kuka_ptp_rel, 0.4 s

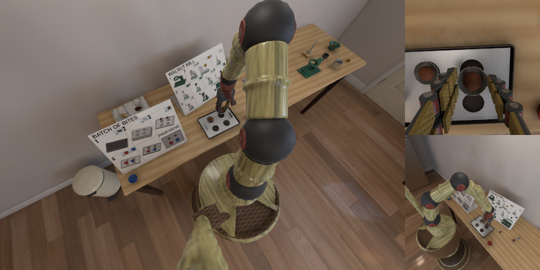R joints 24 15 36 102 0 26 -26, 475 -199 84, 0 0 -100, 4 -100 0, 44. Torso joints 262. Base. Camera 31 163 931, 36 -18 -91, -44 -90 0

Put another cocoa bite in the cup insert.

PTP_REL {A1 -0.18, A2 2.52, A3 1.22, A4 -1.33, A5 -0.03, A6 -2.40, A7 0.20}
GRIP(43.2)
